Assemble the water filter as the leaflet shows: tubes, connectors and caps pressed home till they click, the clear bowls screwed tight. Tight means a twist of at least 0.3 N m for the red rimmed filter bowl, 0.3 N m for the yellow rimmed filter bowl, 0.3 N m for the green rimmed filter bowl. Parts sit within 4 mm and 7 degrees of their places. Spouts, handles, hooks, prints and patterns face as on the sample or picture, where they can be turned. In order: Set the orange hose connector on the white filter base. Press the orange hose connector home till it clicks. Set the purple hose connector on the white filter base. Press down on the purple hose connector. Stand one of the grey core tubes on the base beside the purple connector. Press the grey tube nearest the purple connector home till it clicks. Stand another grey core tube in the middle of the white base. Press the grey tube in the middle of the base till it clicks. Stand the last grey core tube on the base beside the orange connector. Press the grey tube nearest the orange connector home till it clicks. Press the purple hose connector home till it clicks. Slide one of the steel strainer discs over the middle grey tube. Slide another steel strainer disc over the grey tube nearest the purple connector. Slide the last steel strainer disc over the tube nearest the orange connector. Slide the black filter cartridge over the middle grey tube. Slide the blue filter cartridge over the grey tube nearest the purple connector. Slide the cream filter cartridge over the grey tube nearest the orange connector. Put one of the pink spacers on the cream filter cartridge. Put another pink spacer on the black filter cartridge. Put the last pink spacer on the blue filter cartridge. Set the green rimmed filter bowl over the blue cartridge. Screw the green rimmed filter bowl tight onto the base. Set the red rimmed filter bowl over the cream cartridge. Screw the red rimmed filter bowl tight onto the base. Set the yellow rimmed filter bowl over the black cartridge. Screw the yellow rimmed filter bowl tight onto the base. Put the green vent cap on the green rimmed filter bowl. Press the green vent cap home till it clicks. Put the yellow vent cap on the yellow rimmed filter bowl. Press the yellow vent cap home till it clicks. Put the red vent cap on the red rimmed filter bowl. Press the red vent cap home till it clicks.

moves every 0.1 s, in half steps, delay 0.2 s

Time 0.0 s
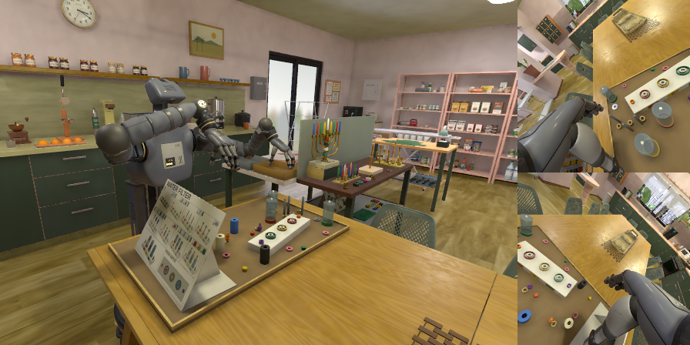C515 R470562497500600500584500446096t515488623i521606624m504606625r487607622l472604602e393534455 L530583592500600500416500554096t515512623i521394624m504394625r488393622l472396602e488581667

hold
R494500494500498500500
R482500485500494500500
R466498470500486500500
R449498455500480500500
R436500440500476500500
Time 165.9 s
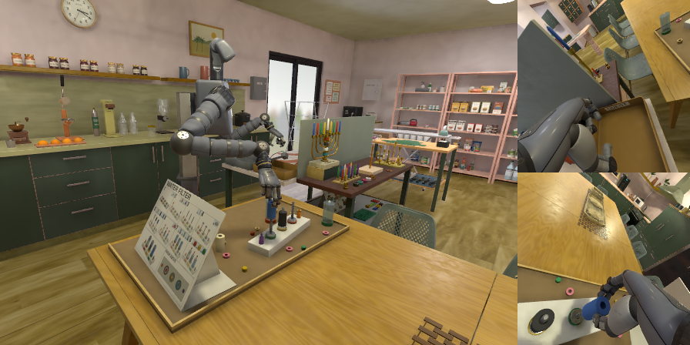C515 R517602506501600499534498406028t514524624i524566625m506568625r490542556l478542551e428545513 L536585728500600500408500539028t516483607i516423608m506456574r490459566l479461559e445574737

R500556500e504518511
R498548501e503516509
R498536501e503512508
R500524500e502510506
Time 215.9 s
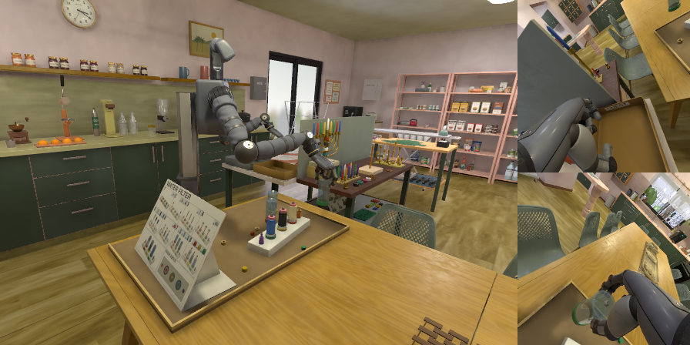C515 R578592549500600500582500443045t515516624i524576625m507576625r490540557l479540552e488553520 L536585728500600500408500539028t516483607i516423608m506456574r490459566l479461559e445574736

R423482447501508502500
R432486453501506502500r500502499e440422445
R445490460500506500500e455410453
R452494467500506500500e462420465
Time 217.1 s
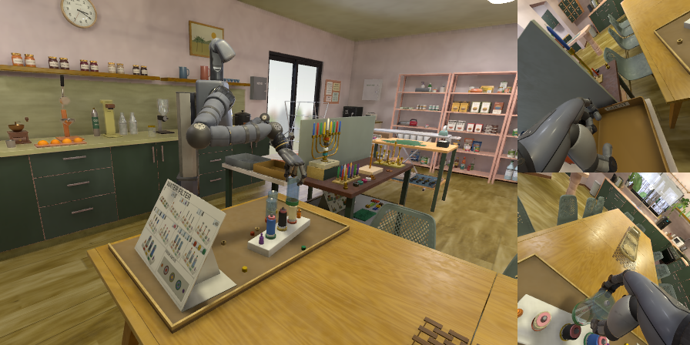C515 R539582521500600500574500432045t515516624i524576625m507576625r490543556l478541551e443538505 L536585728500600500408500539028t516483607i516423608m506456574r490459566l479461559e446574737

R434498454500508500500e430544560
R454508468e454536549
R477518483
R491520493498502501500
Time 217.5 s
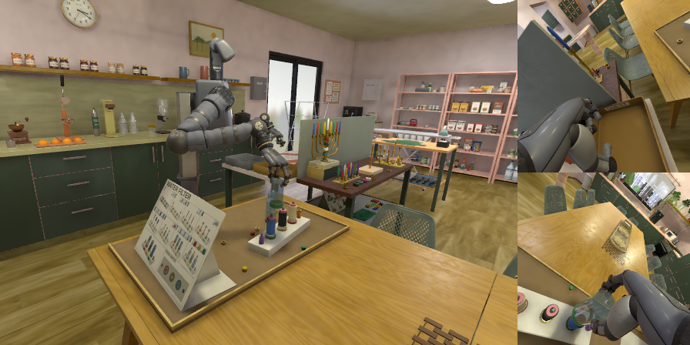C515 R519580508500600500568500427045t515516624i524576625m507576625r490543556l478541551e423546517 L535585728500600500408500539028t516483607i516423608m506456574r490459566l479461559e445574737

R499516496
R500510500
hold
hold
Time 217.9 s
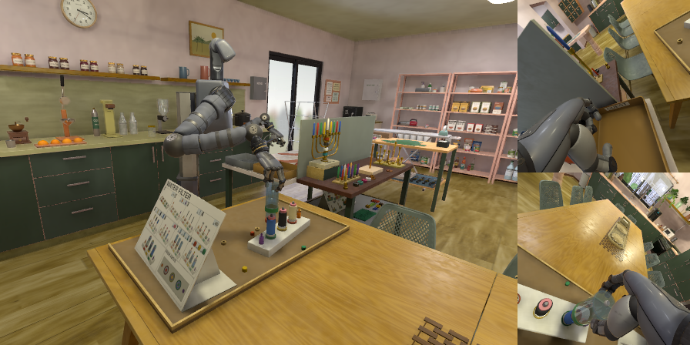C515 R516584505500600500567500426045t515516624i524576625m507576625r490543556l478541551e419549521 L536585728500600500408500539028t516483607i516423608m506456574r490459566l479461559e445574736

hold
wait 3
R500508500502500499500
R501518502
R501524502
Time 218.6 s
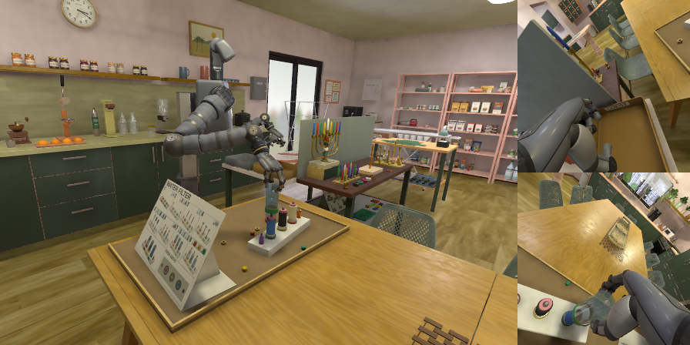C515 R516584505500600499567500426045t515516624i524576625m507576625r490543556l478541551e419550521 L536585728500600500408500539028t516483607i516423608m506456574r490459566l479461559e445574736

R501524502
R500528500
R500534500
R500548500
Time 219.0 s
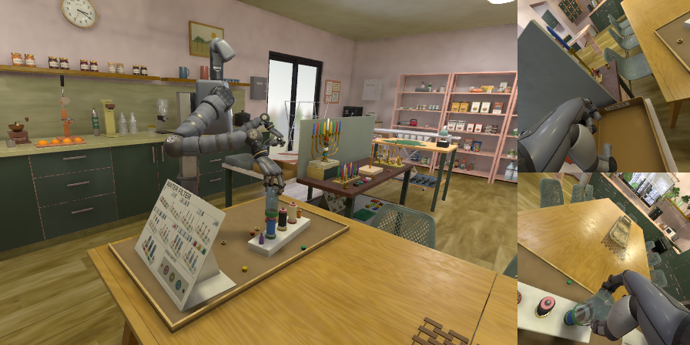C515 R516589506500600500567500426045t515516624i524576625m507576625r490543556l478541551e419551522 L536585728500600500408500539028t516483607i516423608m506456574r490459566l479461559e445574736

R500560500e497514514
R500564500e497514514
R498560501e497516516
R498548501e499514515
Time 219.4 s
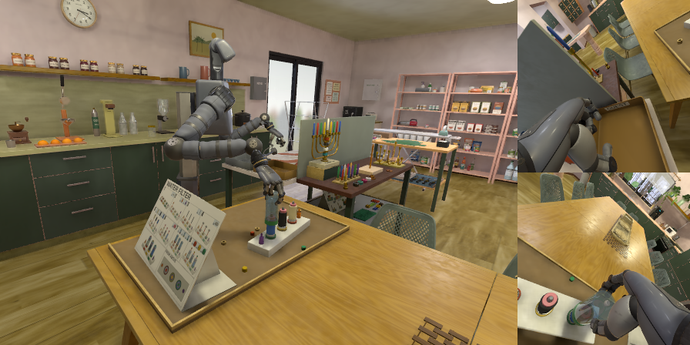C515 R516599506500600500567500426045t515516624i524576625m507576625r490543556l478541551e418554525 L536585728500600500408500539028t516483607i516423608m506456574r490459566l479461559e445574736

R500534500e502510510
R500524500
R500518500
R500510500
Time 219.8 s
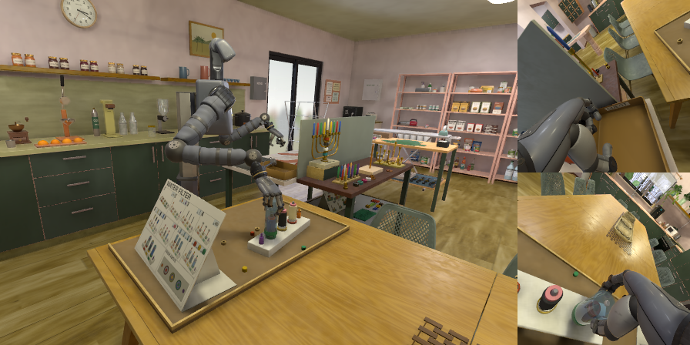C515 R516609506500600500567500426045t515516624i524576625m507576625r490543556l478541551e419556528 L536585728500600500408500539028t516483607i516423608m506456574r490459566l479461559e445574736

Rm499490498
hold
hold
R498506501502522499500
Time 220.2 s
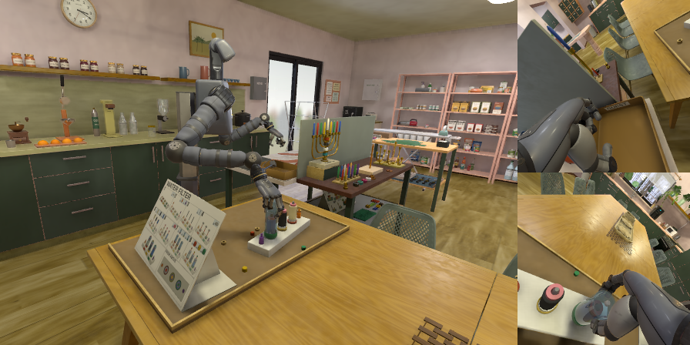C515 R516611506501600500567499426045t515515624i524575625m506576625r490543556l478541551e419557528 L535585728500600500408500539028t516483607i516423608m506456574r490459566l479461559e445574736

R498506501502546499500t501520496i499490498m500491498
R500506500501568502500e550566544
R500504500501582502500t502519497
R498504501501590502500i499491499
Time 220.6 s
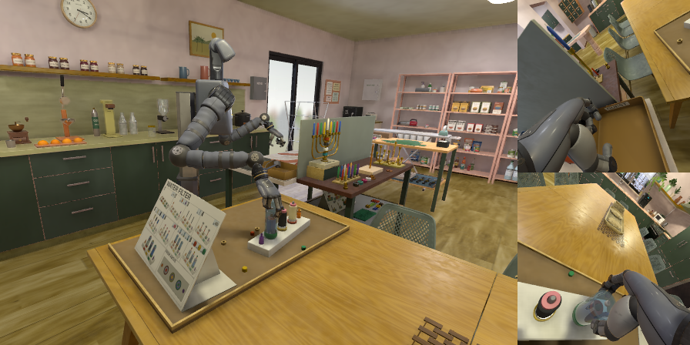C515 R516611506502600500555499416045t514516624i524575625m506576625r490543556l478541551e421562532 L535585728500600500408500539028t516483607i516423608m506456574r490459566l479461559e445574736

R498504501501588502500e588558542
R498502501501572502500t502519497
R498502501501552502500t502514498i499493499m500493499
R498502501501532502500t500505500i500498500m500498500
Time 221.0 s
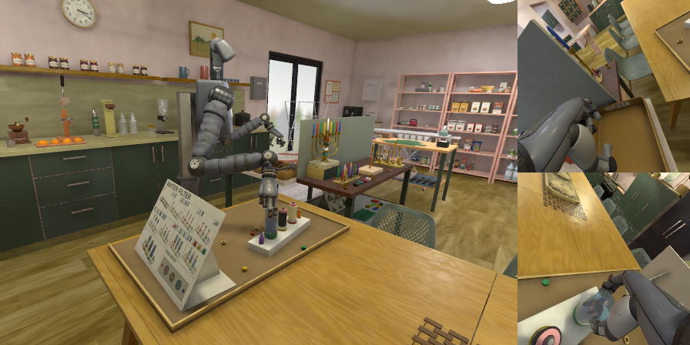C515 R516611505501600500497500400046t514515624i524575625m506576625r490543556l478541551e437576542 L536585728500600500408500539028t516483607i516423608m506456574r490459566l479461559e445574736

R498502501501518502500t500499500i500501500m500501500
Rt500498500i500502500m500502500
Rt500497500i500503500m500503500
Rt500496500i500504500m500504500
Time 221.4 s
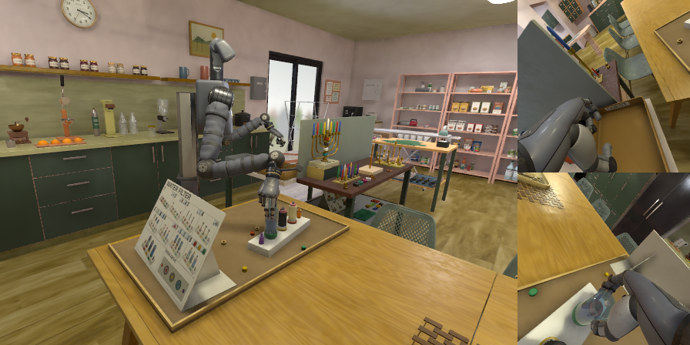C515 R516611505501600500470500405048t514514624i524577626m506578625r490543556l478541551e446580545 L536585728500600500408500539028t516483607i516423608m506456574r490459566l479461559e446574737

Rt501496500i500505500m500504500r500498504l500500503
Rt501499500r500499504l500499503
R500500500500492500500r500498507l501498506
R500498500500470500500
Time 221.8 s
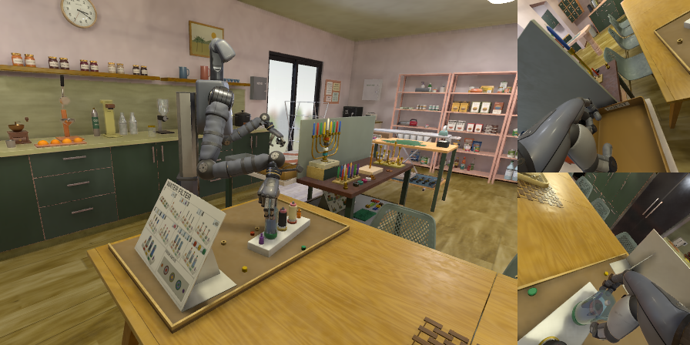C515 R516611506500600500470500405057t514510624i524581626m506582625r490542558l478541552e446580546 L536585728500600500408500539028t516483607i516423608m506456574r490459566l479461559e446574737

R500498500500446500500r500500504l500500503
R500500500500426500500r500500502l500500502e420456461
R500500500500416500500r500500502l500500502
R498498501502412499500
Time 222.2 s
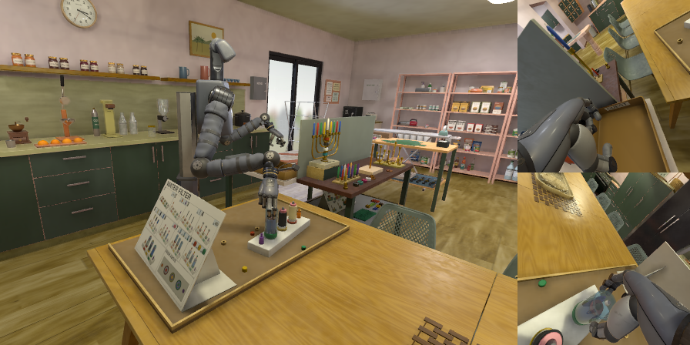C515 R516611506500600500497500400057t515511624i524583626m506582625r490541564l479540557e440577543 L536585728500600500408500539028t516483607i516423608m506456574r490459566l479461559e446574737

R500498500501410497500r500500502e421420446
R500498500501410497500
R500498500499416498500t500505500i500495500m500495500
R500498500499430498500
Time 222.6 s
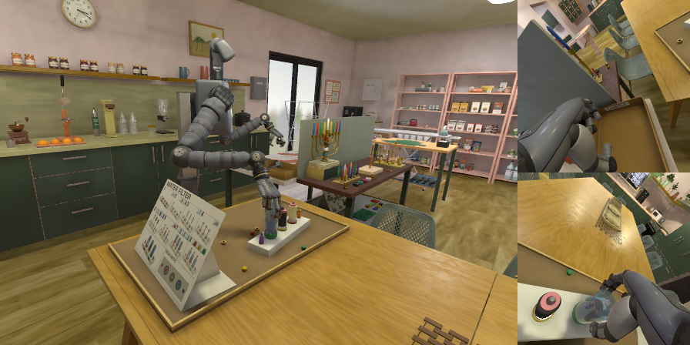C515 R516611506500600500551500414057t515511624i524583626m506583625r490541565l479539559e422563532 L536585728500600500408500539028t516483607i516423608m506456574r490459566l479461559e445574736

R499498498502452499500t500505500i500495500m500495500e487446464
R501498497502478499500t500504500i500495500m500499500
R502498499500504500500t500499500i500499500e499518515
R501500502500530500500t500506499i499497499m500497499r500500499e504554541
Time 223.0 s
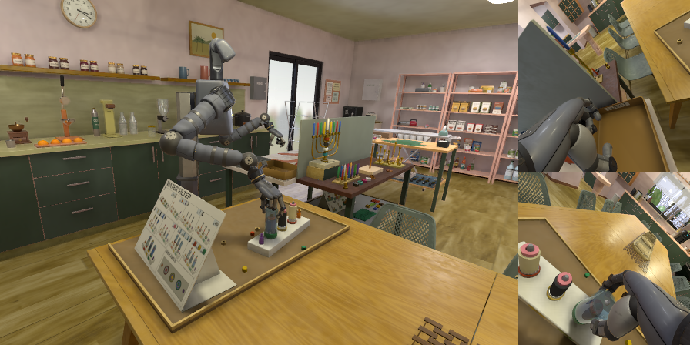C515 R516611506500600500588501452049t515515624i524579626m506578626r490541566l479539559e416547522 L536585728500600500408500539028t516483607i516423608m506456574r490459566l479461559e445574737

R499500503500554500500t501514498i499495499m500494498r500500497l500500498
R498500501500574500500t502519497i499492499m500491498l501500497
R500500500500586500500t502517498r500500497
R502500499498590501500t502517497i499490499m500490498r500500497l501501498
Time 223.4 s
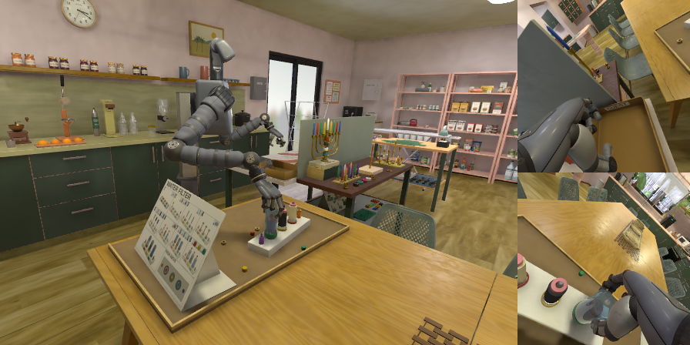C515 R516611506500600501576500435047t514516624i524578625m506578625r490541565l479540559e417556529 L536585728500600500408500539028t516483607i516423608m506456574r490459566l479461559e445574737

R502500499499590503500l500500498e584570550
R500500500501590502500r500500497l500500498
R500500500500582500500r500500497l500500498
R500500500498564501500
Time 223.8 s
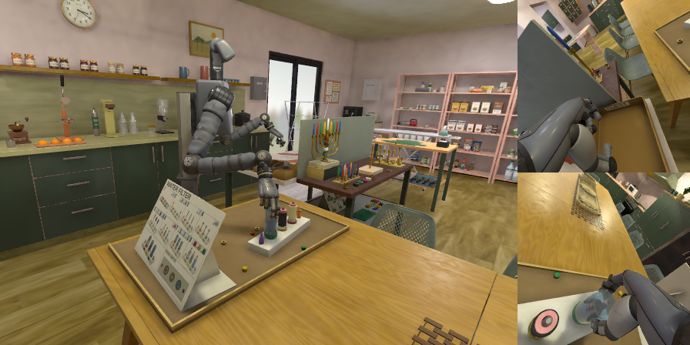C515 R516611506500600501522500403046t514516624i524577625m506577625r490541562l479540556e431574542 L536585728500600500408500539028t516483607i516423608m506456574r490459566l479461559e445574737

R500500500499544503500t501510499i499495499m500495499r500500499e551514511
R500500500501526502500t500501500i500499500m500499500r500500501l500500501
R500500500501512502500t500498500i500501500m500501500
Rt500497500i500503500m500502500
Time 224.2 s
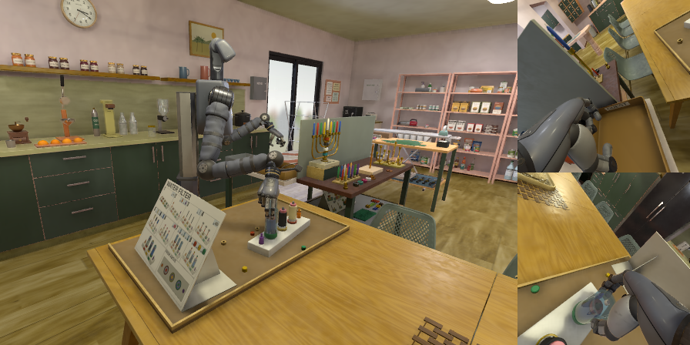C515 R516611506500600500475500403046t514516624i524577625m506577625r491540559l479540554e445581549 L536585728500600500408500539028t516483607i516423608m506456574r490459566l479461559e445574737

Rt500497500i500504500m500504500r500500501
Rt501496500i500505500m500504500r500500502l500500501
Rt501497500i500503500l500499502
R499500498500494500500r499500503l500499504
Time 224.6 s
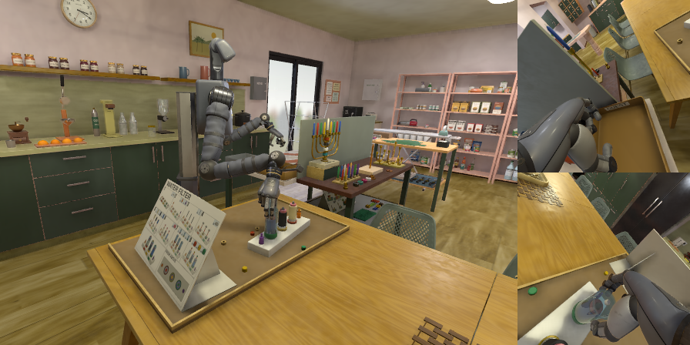C515 R516611506500600500470500405053t514513624i524581625m506581625r491540561l479540555e447581549 L536585728500600500408500539028t516483607i516423608m506456574r490459566l479461559e445574736

R499500498500472500500i499500500l501499503
R499498498499448498500r500500502
R497498499499426498500r500500502l500500501
R498500501500410500500r500500502l500500501e404446452
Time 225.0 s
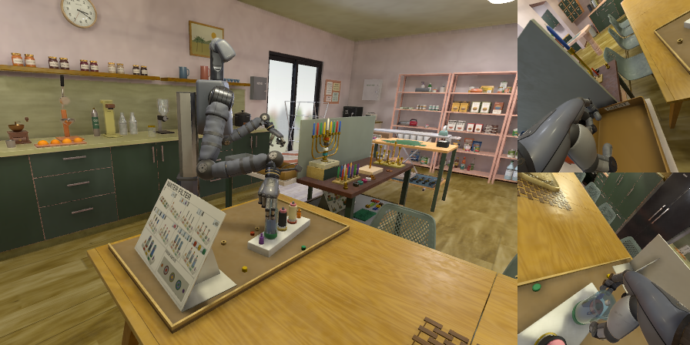C515 R516611506499600500483500401058t515510624i524583625m506583625r490540564l479539558e445580548 L536585728500600500408500539028t516483607i516423608m506456574r490459566l479461559e445574736

R500500500500404500500
R500500500502404499500
R500500500501404497500e428404431
R500498500501408497500t500506500i500495500m500495500
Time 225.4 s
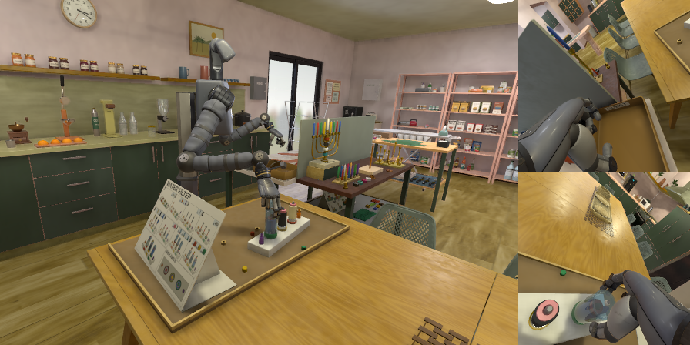C515 R516611506499600500546500411058t515510624i524583625m506583625r490540566l479539559e427570539 L536585728500600500408500539028t516483607i516423608m506456574r490459566l479461559e445574736

R500498500501424497500e470410436
R500498500501444497500i500495500m500495500e488446466
R502500499499470498500t500504500i501500500m500495500
R500500500500498500500t500501500i500499500m500499500
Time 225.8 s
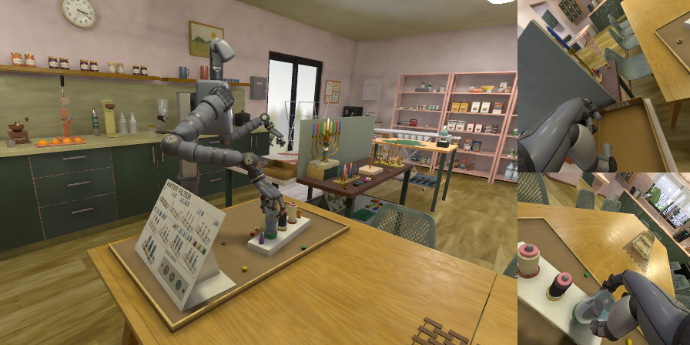C515 R516611506500600500586501449051t515514624i523580626m506579625r490540566l479539559e416551524 L536585728500600500408500539028t516483607i516423608m506456574r490459566l479461559e446574737

R500500500500526500500t500508499i500496499m500497499r500500499l500500499
R500500500500552500500t501515498i499493499m500494498r500500497l501500497
R500500500500576500500t502517497i499492499m500492498
R500500500500590500500r500500497
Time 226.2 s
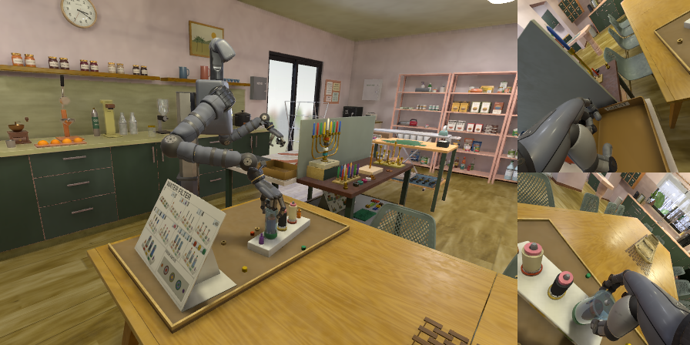C515 R516611506500600500589500454048t515515624i524579625m506578626r490540566l479539559e415551525 L536585728500600500408500539028t516483607i516423608m506456574r490459566l479461559e445574736

R500500500500596500500t502517497i499491499m500491498r500500497l501501497
R502500499499596503500e587578562
R502500499499596503500r500500497
R500500500499590503500m500491498r500501497l500500498
